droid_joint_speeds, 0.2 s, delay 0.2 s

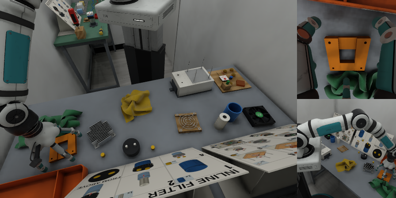R joints -1 71 66 0 43 100, 713 17 45, 0 0 -100, -14 -99 0, 151, tips 0 -83 147, 80 -26 147, 49 68 147, -49 68 147, -80 -26 147. Torso joints 870. Base. Camera 735 462 578, -56 -31 -76, -43 90 -6

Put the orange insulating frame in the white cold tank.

[0.00, 0.09, -0.07, 0.00, -0.03, 0.00, 0.04, 0.000, 0.000, 0.000, 0.000, 0.000, 0.000, 0.000, 0.000, 0.000, 0.000, 0.000, 0.000, 0.000, 0.000, 0.000, 0.000, 0.000, 0.000, 0.00]
